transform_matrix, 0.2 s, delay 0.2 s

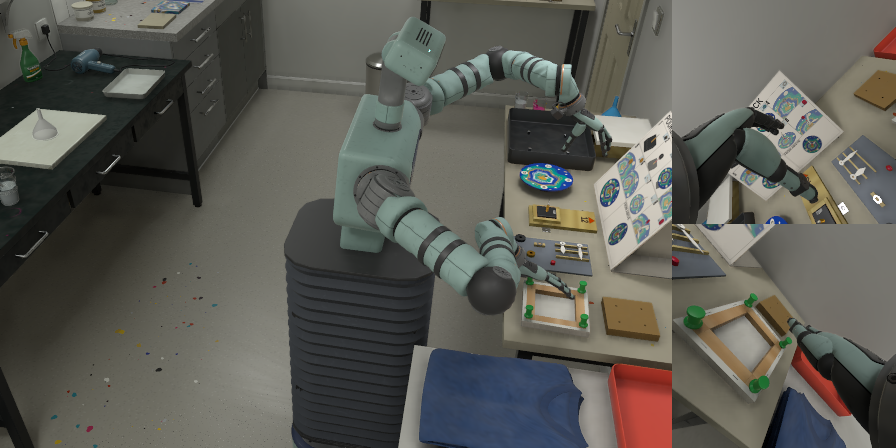R 408 -149 933, 8 -5 -100, 100 -1 8, 24, tips 48 87 62, 23 120 81, 3 128 86. L 512 176 1166, 0 0 -100, -100 0 0, 81, tips 13 10 103, 18 -89 104, 3 -90 105. Base. Camera 193 -1427 2005, -16 80 -58, 98 20 0
right matrix: 0.009 0.996 0.084 0.408 0.999 -0.005 -0.045 -0.149 -0.045 0.085 -0.995 0.933; gripper: 0.024; thumb: 0.048 0.087 0.062; index: 0.023 0.120 0.081; middle: 0.003 0.128 0.086
left matrix: 0.001 -1.000 -0.002 0.512 -1.000 -0.001 0.000 0.176 0.000 0.002 -1.000 1.166; gripper: 0.081; thumb: 0.013 0.010 0.103; index: 0.018 -0.089 0.104; middle: 0.003 -0.090 0.105
base: 0.000 0.000 0.000

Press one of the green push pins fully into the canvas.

right matrix: -0.028 0.983 0.183 0.436 0.997 0.014 0.079 -0.120 0.075 0.184 -0.980 0.919; gripper: 0.025; thumb: 0.046 0.087 0.063; index: 0.023 0.120 0.082
left matrix: 0.001 -1.000 -0.002 0.512 -1.000 -0.001 -0.001 0.176 0.001 0.002 -1.000 1.166
